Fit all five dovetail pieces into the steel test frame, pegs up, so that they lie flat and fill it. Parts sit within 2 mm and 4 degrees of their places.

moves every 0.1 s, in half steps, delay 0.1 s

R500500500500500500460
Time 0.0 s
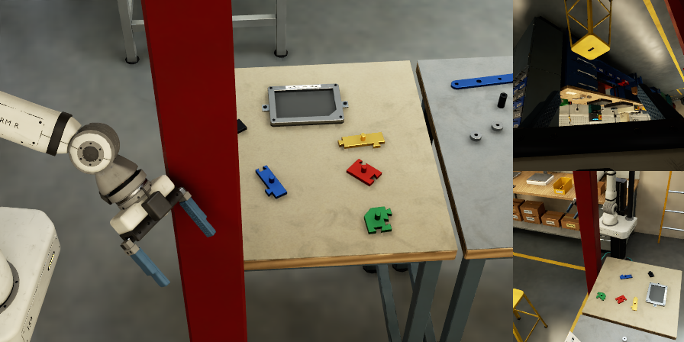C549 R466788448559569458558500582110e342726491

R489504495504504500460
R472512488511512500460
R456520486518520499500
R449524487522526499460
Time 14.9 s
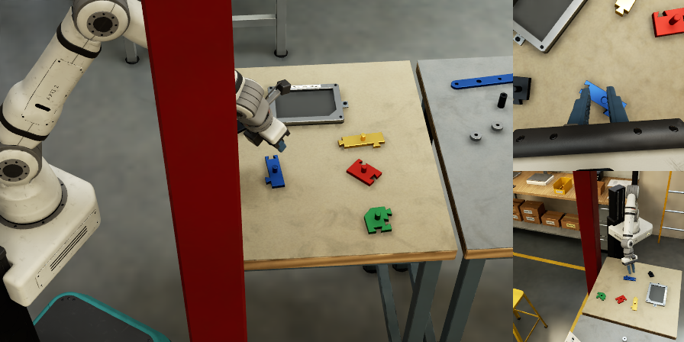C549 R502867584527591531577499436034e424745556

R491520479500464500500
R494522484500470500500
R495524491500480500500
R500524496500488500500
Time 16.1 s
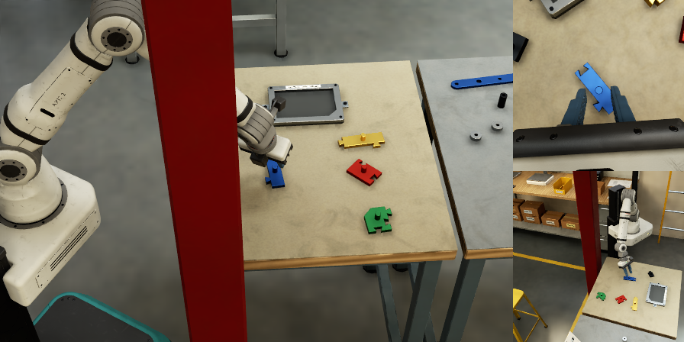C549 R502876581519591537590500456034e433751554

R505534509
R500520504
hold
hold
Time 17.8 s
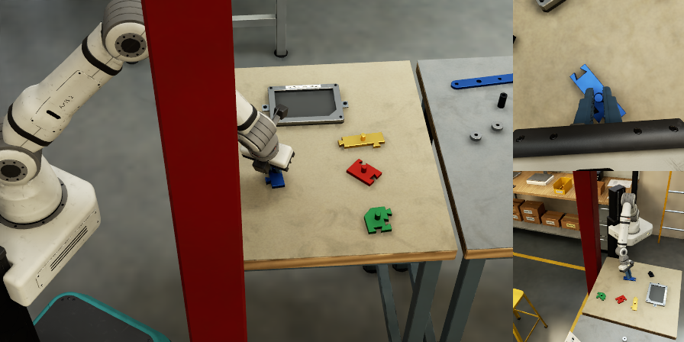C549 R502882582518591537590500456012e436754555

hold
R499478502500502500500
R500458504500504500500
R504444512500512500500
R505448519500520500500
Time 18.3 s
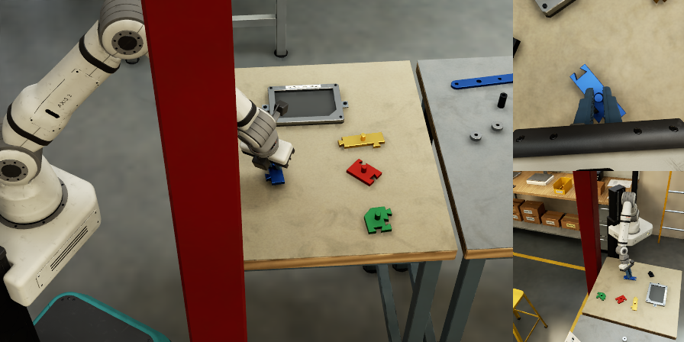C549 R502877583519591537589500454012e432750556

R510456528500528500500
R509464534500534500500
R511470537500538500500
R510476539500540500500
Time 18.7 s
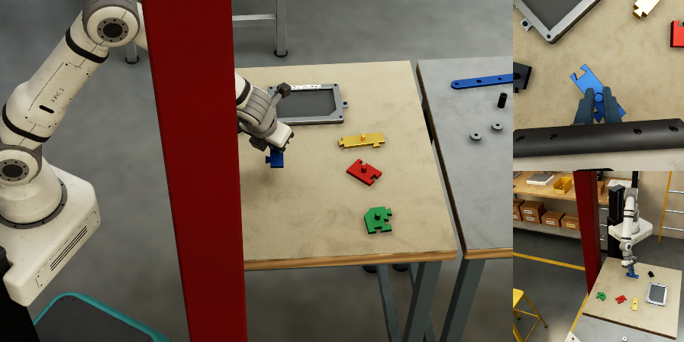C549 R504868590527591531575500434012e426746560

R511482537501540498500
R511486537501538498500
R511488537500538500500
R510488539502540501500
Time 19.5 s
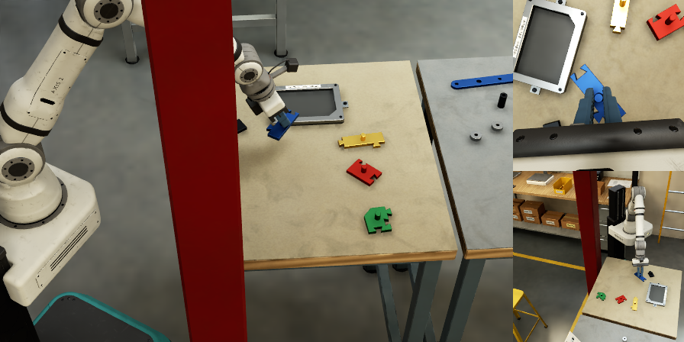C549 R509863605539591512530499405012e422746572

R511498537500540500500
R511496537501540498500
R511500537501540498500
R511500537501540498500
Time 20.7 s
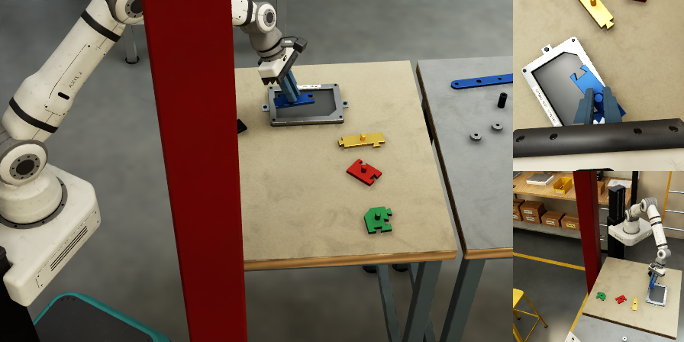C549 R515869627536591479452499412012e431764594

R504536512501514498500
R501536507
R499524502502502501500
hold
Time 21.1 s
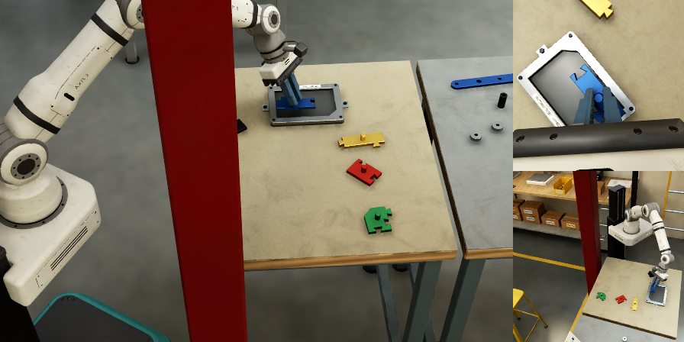C549 R516875629535591477446499416012e433770597

hold
hold
hold
R501502498498500499500
R502504496
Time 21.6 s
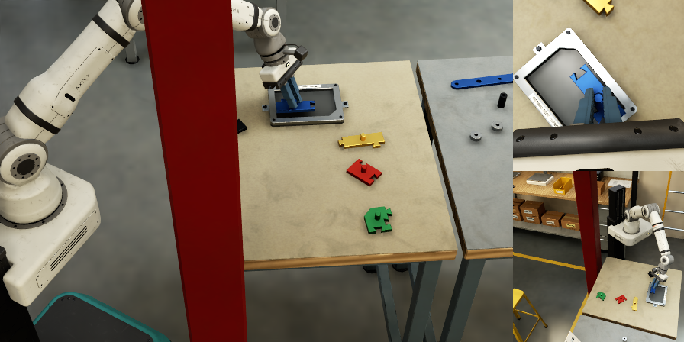C549 R516876629534591477446499416012e433770597

R502508496
R502508496
R499510497
R498510499
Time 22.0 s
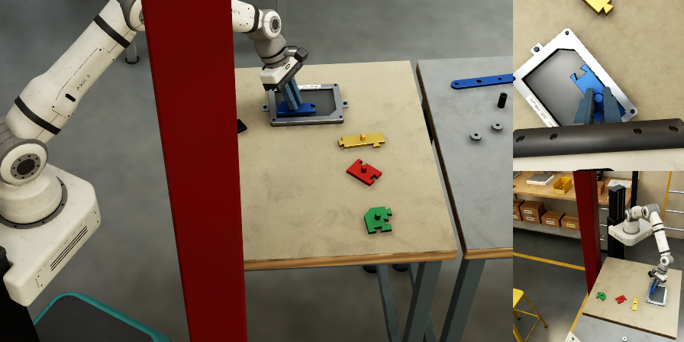C549 R516878628534591477446499416012e434771597

R500510500
R500508500
R500508500
R498510499
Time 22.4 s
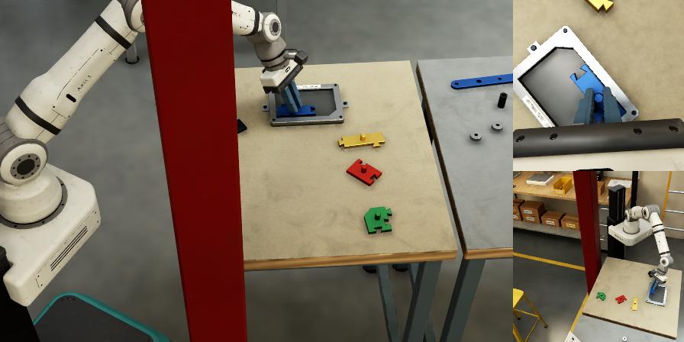C549 R516880628534591477446499416012e434772598

R500508500
R500504500
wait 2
R500500500500500500515
hold
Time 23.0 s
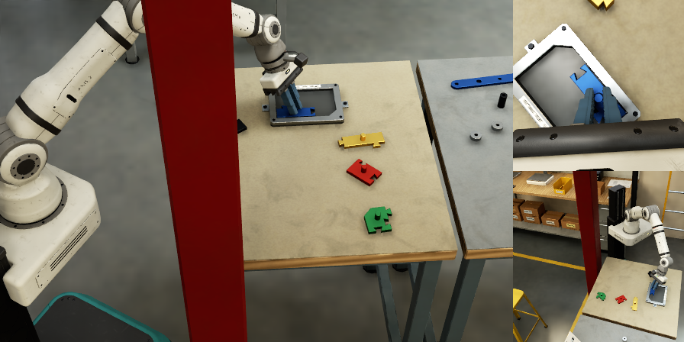C549 R516881628534591477446499416012e435772598

hold
hold
hold
hold
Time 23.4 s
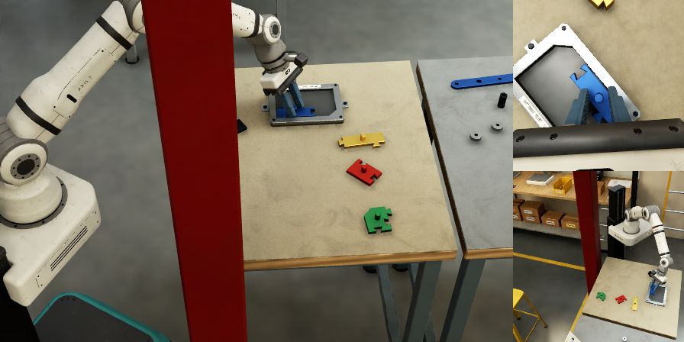C549 R516881628534591477446499416027e435772598

R501484498
R502468496500502500507
R504460491
R508464482500504500500
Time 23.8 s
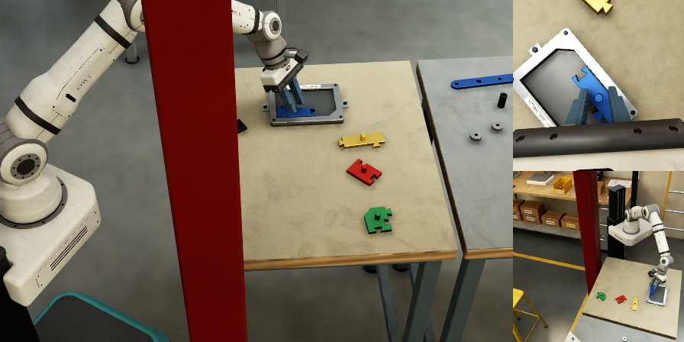C549 R517875627534591476445499416032e434770597

R520464463500510500500
R531462441498514499500
R542466420499520497500
R548472407499522497500
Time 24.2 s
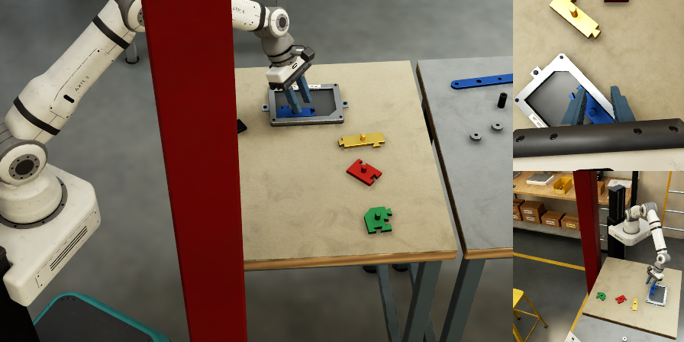C549 R523868614532590472436499423034e435767591

R550478402501524498500
R551484400498524499500
R553490399498524499500
R553494399498524499500
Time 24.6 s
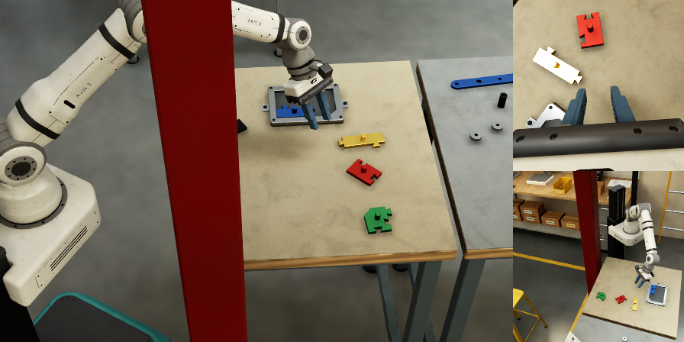C549 R532865597528590467426499433034e441768582

R553496399499524497500
R551496400499524497500
R553498401499524497500
R551502400498524499500
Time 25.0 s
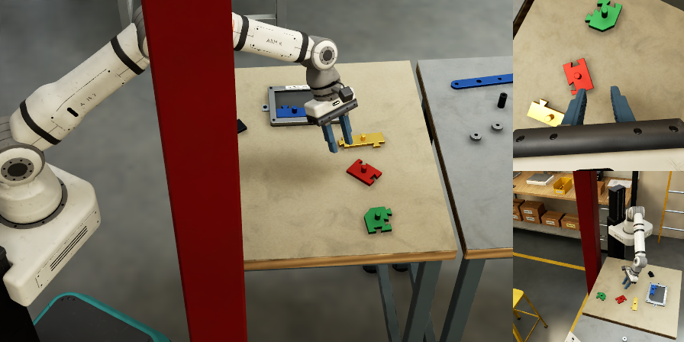C549 R543865576523590463415500447034e448773573

R551508400496524498500
R550510402497522497500
R548516405499520497500
R545520415498518499500
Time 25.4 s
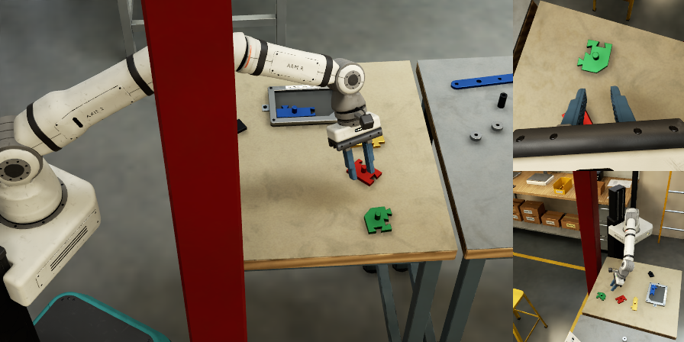C549 R554867554517589458407500463034e456784565

R533524438498514499500
R521524461498508499500
R509522478499504497500
R504522484
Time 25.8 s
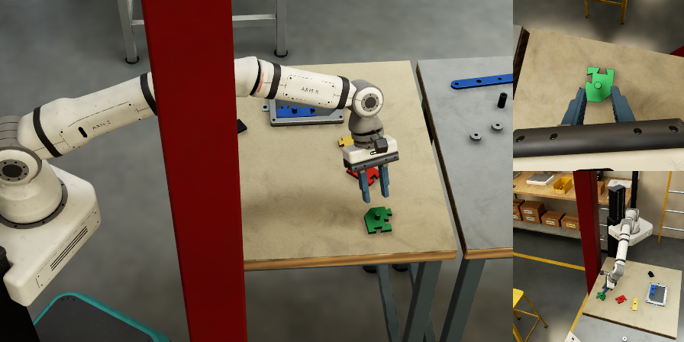C549 R557872546515589456405500468034e460793561

R503514493
R501506498
hold
hold
R502518494
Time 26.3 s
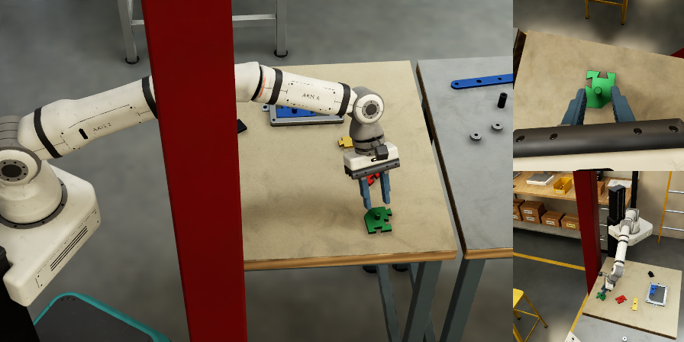C549 R558874545515589456405500468034e461794560

R504536491
R505546487
R506536492
R502522494
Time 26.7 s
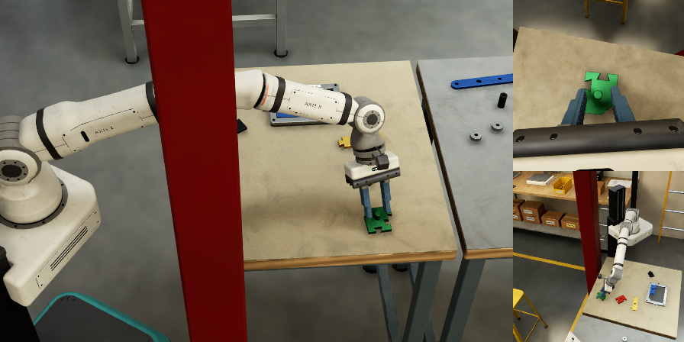C549 R559881543515589456405500468034e462799559

hold
hold
R498498499502500501466
hold
hold
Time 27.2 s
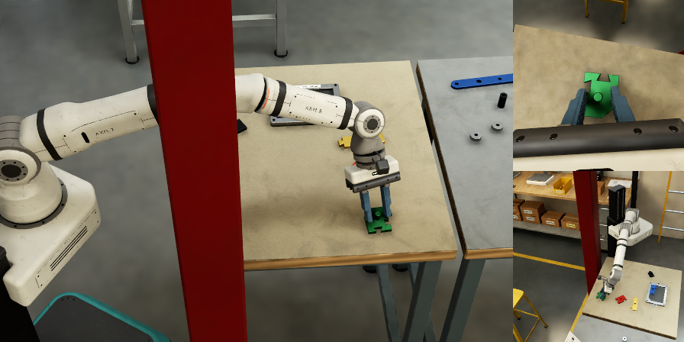C549 R559882543515589457405500468029e463799559

R500500500
hold
hold
hold
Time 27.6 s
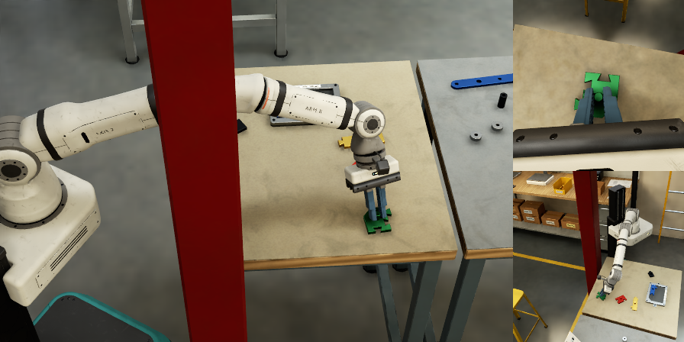C549 R559882543515589457405500468012e463799559

hold
R499482502500498500500
R498464504500496500500
R497452512500488500500
R493456521500480500500
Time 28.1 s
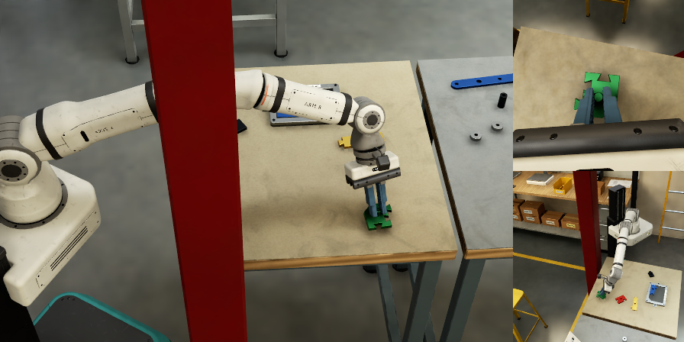C549 R558876545517589458407500463012e461795559

R491464533500470500500
R488468538500464500500
R489474543500460500500
R489478543500460500500
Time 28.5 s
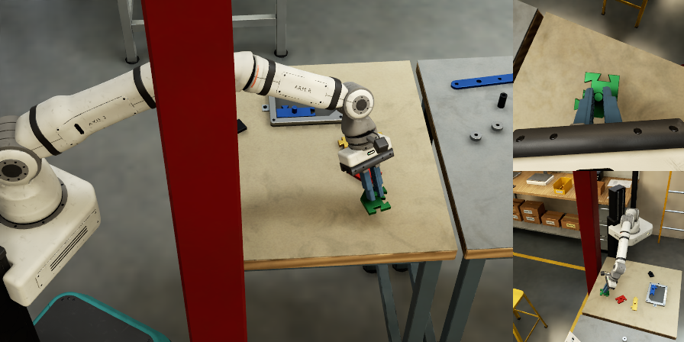C549 R556870553527589463420500440012e456783561

R489484543500460500500
R489484543500460500500
R487488542500460500500
R487488542500460500500
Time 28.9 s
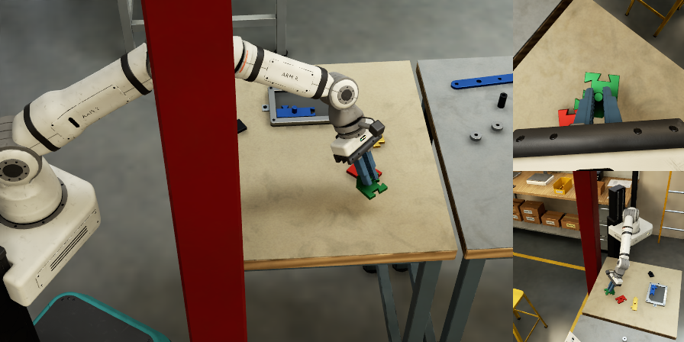C549 R554867560536589471437500423012e451774563

R487490540500460500500
R489490541500460500500
R489492543500460500500
R489492543500458500500
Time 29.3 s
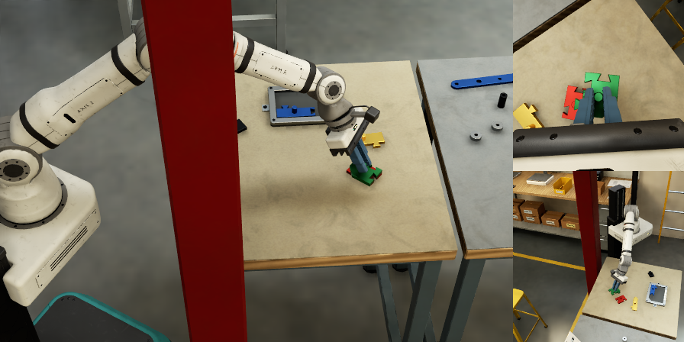C549 R552866570543589484464500407012e447768564

R487494542502460501500
R487494540502460501500
R489494541500460500500
R487496542500460500500
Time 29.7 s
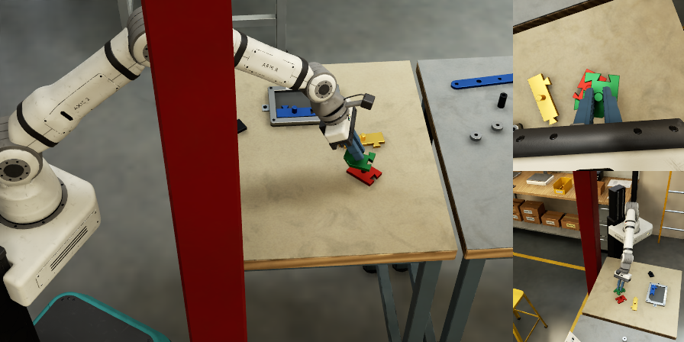C549 R550865578546589497492500400012e444765564

R489494543500460500500
R487494542500458500500
R489496541500458500500
R489498543500460500500
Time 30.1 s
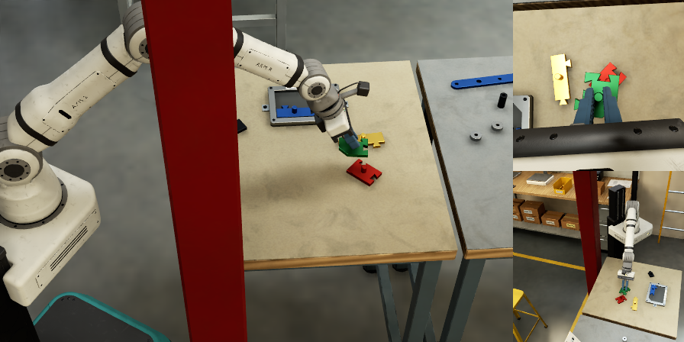C549 R547864586545589508517501402012e443763564

R489498543500460500500
R487498542500458500500
R487498542500458500500
R487498542500460500500
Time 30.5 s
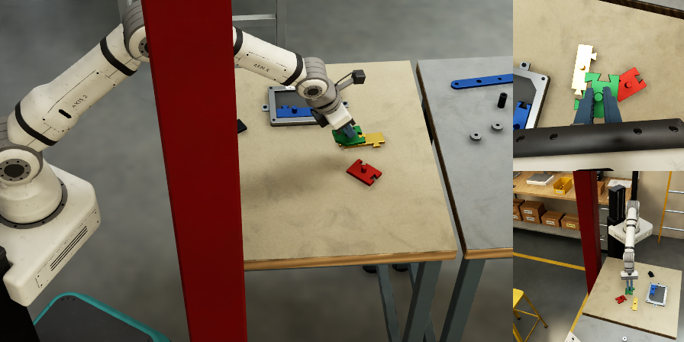C549 R545864594541589521544501410012e443764565

R489500543500460500500
R487500542500458500500
R487500540500458500500
R489498541500460500500
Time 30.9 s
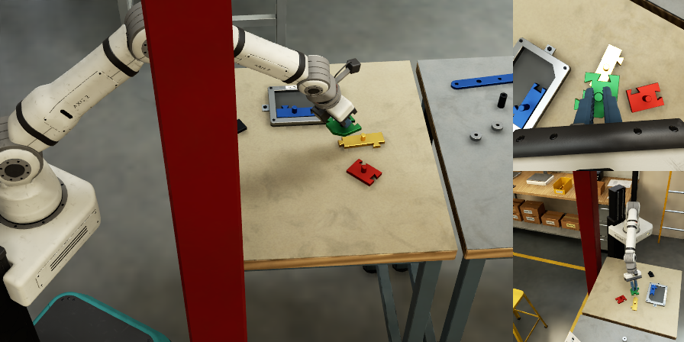C549 R543864603533589531568501427012e444765566

R489502541499460502500
R489504543502460501500
R487502542502460501500
R485502541500460500500
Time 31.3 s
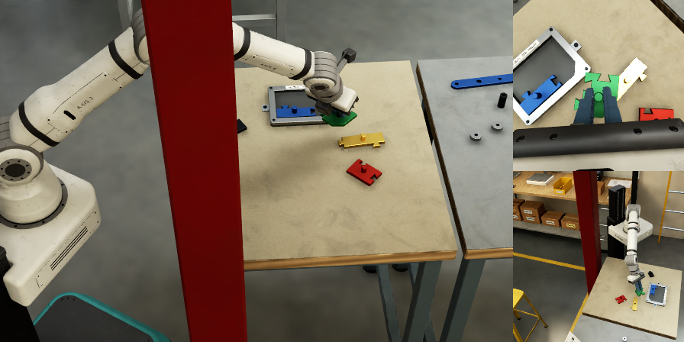C549 R540864612522589540586502448012e447769568

R487504540500458500500
R489506543500458500500
R489506541500460500500
R487506542500460500500
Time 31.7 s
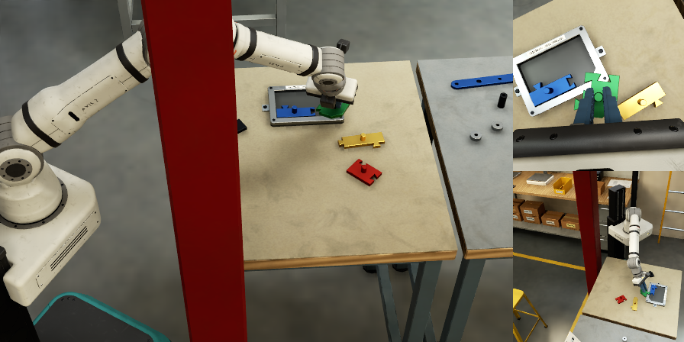C549 R538865620510589544597501475012e450775572

R487508542500460500500
R487512542500460500500
R489516541500460500500
R490520539502462501500
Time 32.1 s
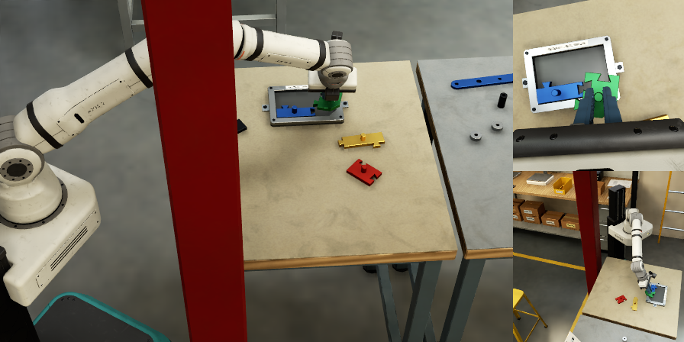C549 R535868630495589545600502507012e453784576

R491524533502468501500
R491528527500476500500
R494530515500486500500
R497532507500492500500
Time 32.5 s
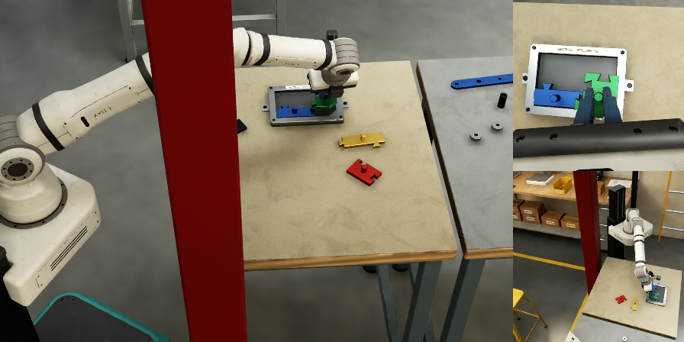C549 R534873634489589544598502521012e456794580

R499522502
hold
hold
hold
R500500500
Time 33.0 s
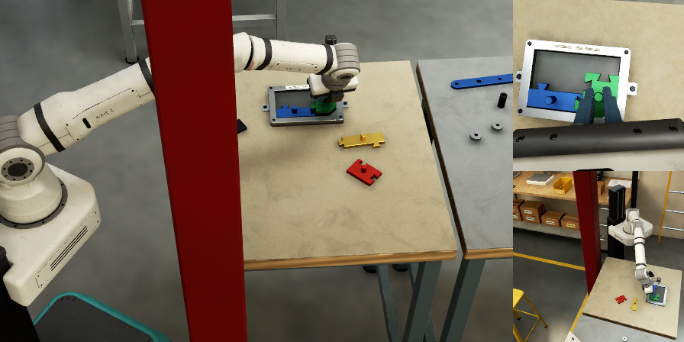C549 R534876635488589544597502523012e457796580

R500504500500502500500
R500506500
R500508500
R500508500
R500508500
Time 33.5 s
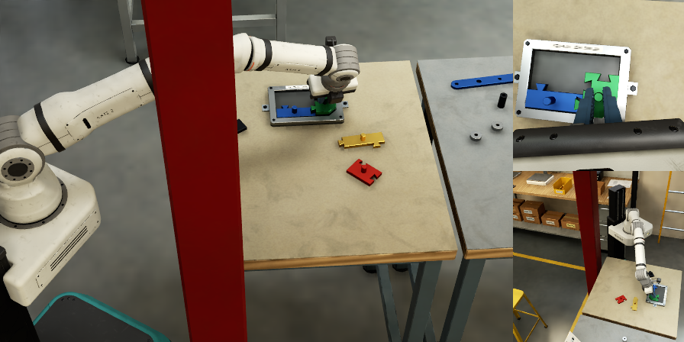C549 R534878635488589544598502522012e457797580

R500508500
R500508500
R498508499
R498508499
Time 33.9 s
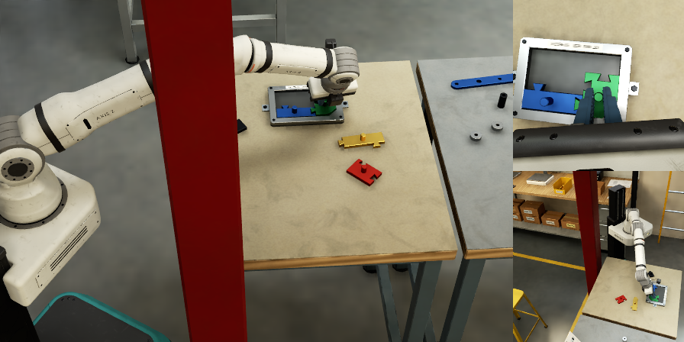C549 R534880635488589544598502522012e457798580

hold
R500502500
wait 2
R500500500500500500515
hold
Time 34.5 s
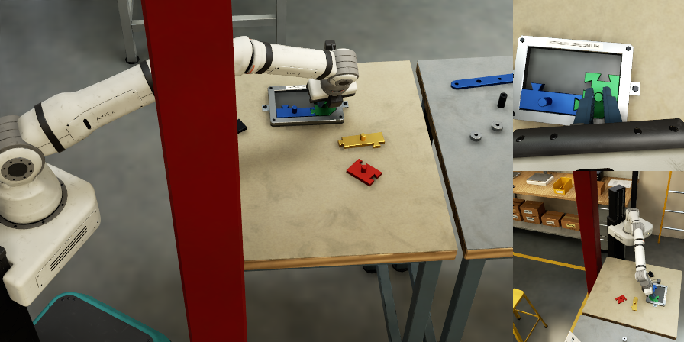C549 R534881635489589544598502522012e457798580

hold
hold
hold
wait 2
R501478498500502500500
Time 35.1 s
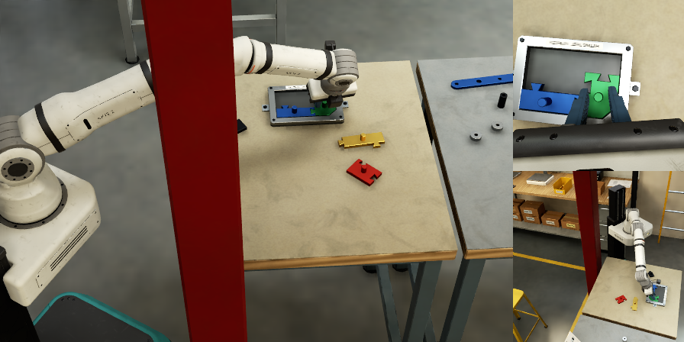C549 R534881635488589544598502522027e457798580

R502458496500504500507
R505446489500512500500
R509452480500522500500
R515460474500532500500
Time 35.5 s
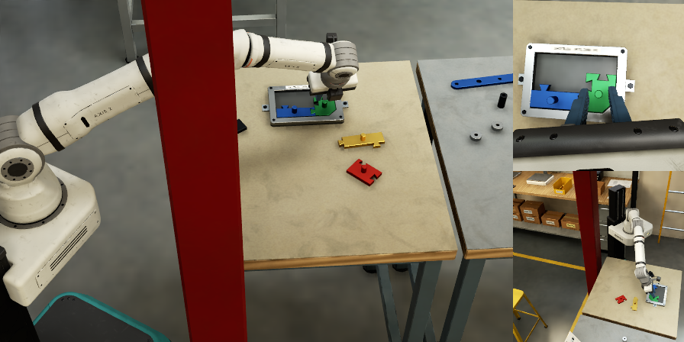C549 R535871632494589545599502511034e455791578

R519468469501536498500
R519476469500538500500
R518482467500540500500
R518488467500540500500
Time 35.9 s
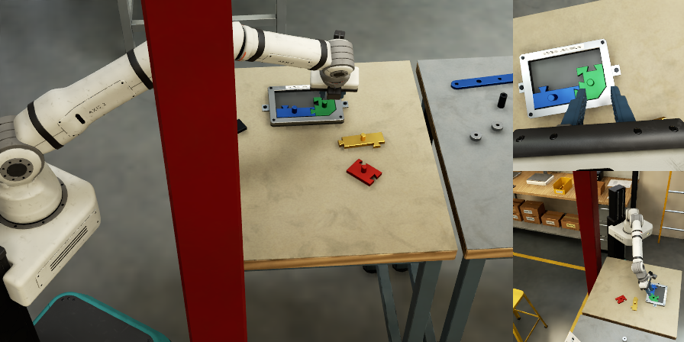C549 R539866626506589545599501484034e452782575

R520490467501540498500
R520492467501540498500
R519494469500540500500
R520496467500540500500
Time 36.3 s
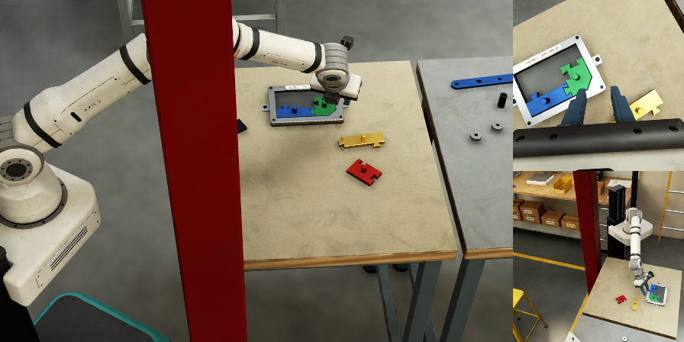C549 R542865620518589542592501460034e450776572

R522500468500540500500
R520500467501540498500
R520502467501540498500
R520504467500540500500
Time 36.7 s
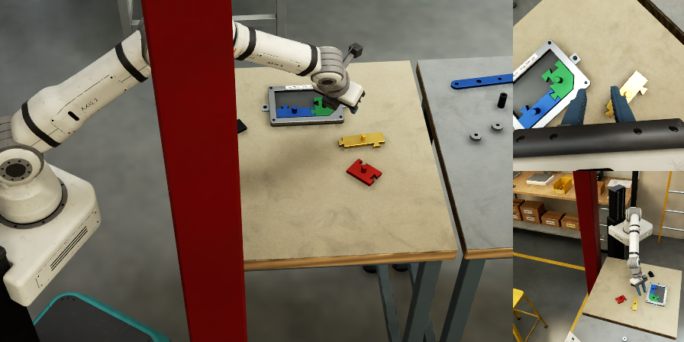C549 R547865613531588535575501433034e448773570

R522508468500538500500
R523512471498538499500
R523516471498538499500
R521520476500534500500
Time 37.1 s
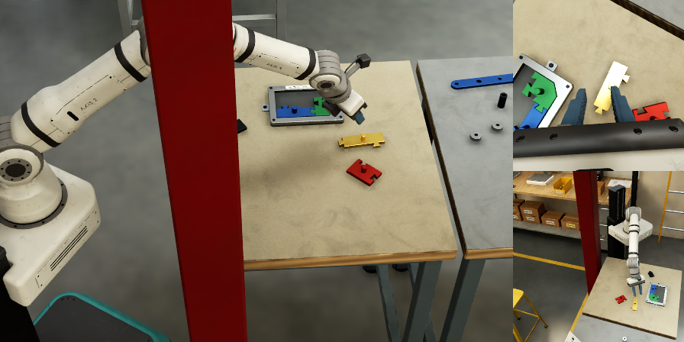C549 R552868607539589525554500416034e449773570

R519524482501526498500
R515530491500516500500
R512530498500508500500
R506520500
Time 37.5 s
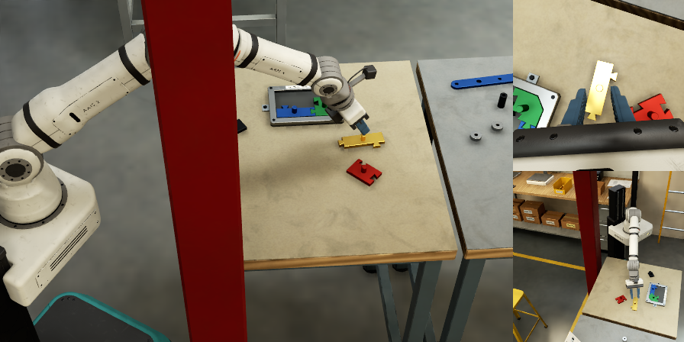C549 R555874605541589521545501411034e451777571

hold
R500498500
hold
hold
hold
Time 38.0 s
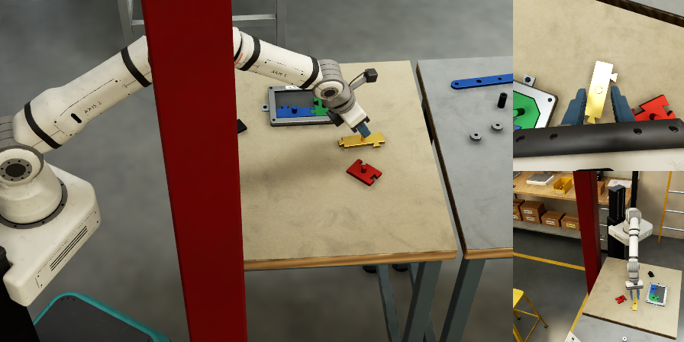C549 R555874605541589521545500411034e451778571

R506518502
R509536504
R510544506498500499500
R508534506
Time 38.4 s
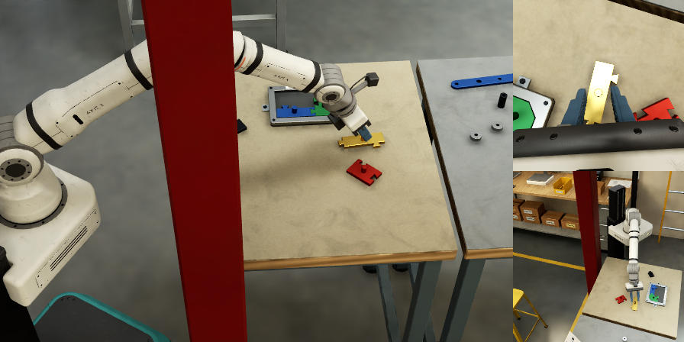C549 R556880606541589521545500411034e453782572

R506518502
hold
hold
R500500500500500500466
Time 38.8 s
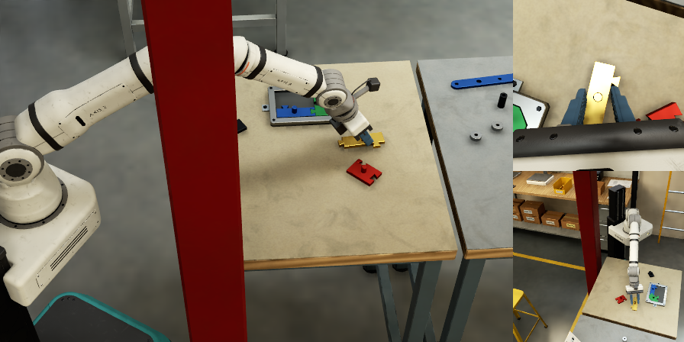C549 R557882606542589521545500411034e454784573

R500500500
hold
hold
hold
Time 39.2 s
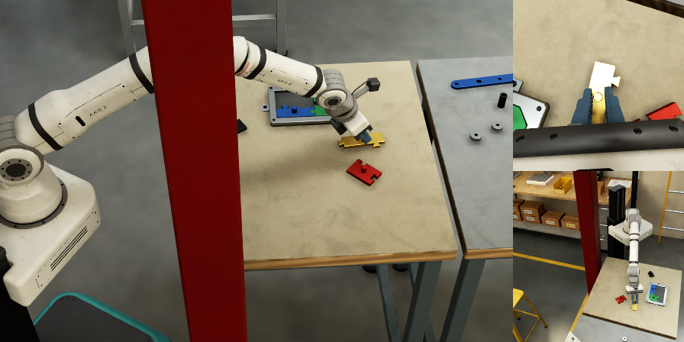C549 R557882606542589521545500411013e454784573

hold
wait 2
R499480502
R497460503
R494446508
